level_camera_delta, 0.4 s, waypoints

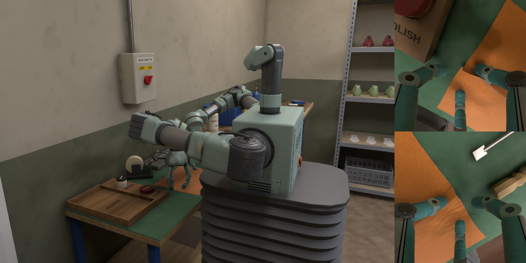R 14 551 1352, 15 98 12, 99 -15 2, 42, tips 0 -31 146, 24 14 146, -25 14 146. L -98 550 1147, -3 98 -18, -52 14 84, 47, tips 0 34 147, 26 -15 147, -27 -16 146. Base. Camera 571, 0 27 96, 100 1 0

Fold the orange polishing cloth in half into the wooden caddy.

R501502496502500503494t500504500i497498501m504498501 L505502501501500503485t500491500i493504500m506503500 B500500500
